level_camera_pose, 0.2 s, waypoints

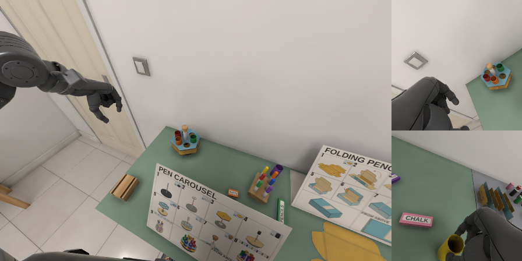R 840 612 -276, 15 97 17, 77 0 -64, 16, tips 15 26 124, 15 69 125, 7 44 68, -9 40 60, -21 39 54. L -268 288 354, 0 100 0, -35 0 -94, 25, tips 15 -19 124, 15 -75 125, 7 -43 74, -10 -40 66, -21 -39 59. Base. Head 5 46. Camera 691, 0 72 70, 100 0 0
R710653181515597517577500436016t500500500i500500500m500500500r500500500l500500500 L433572339500600500465500406025t500500500i500500500m500500500r500500500l500500500 B500500500 E500500

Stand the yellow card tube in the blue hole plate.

R710643181514597518577500436002t501511497i501489497m500500497r500500499l500500499 Lm500500499r500500499l501500500 E500496
